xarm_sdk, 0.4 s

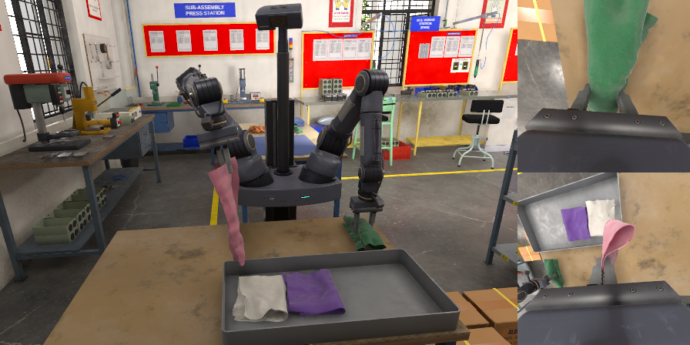R 531 -246 372, 13 20 -97, -6 -98 -21, 3. L 326 257 53, -10 0 -100, 0 -100 0, 47. Base. Camera 1446 -225 665, -95 7 -32, 8 100 -3
right.set_servo_cartesian([530.8, -245.9, 372.4, -167.9, -6.3, -5.0])
right.set_gripper_position(20)
left.set_servo_cartesian([326.1, 256.6, 53.2, 179.9, 5.7, 0.2])
left.set_gripper_position(363)
base.move(0.0, 0.0, 0.0)

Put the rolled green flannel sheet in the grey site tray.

right.set_servo_cartesian([531.0, -245.8, 372.3, -168.0, -6.3, -5.0])
right.set_gripper_position(7)
left.set_servo_cartesian([338.5, 249.4, 110.6, 180.0, 5.7, 0.2])
left.set_gripper_position(288)
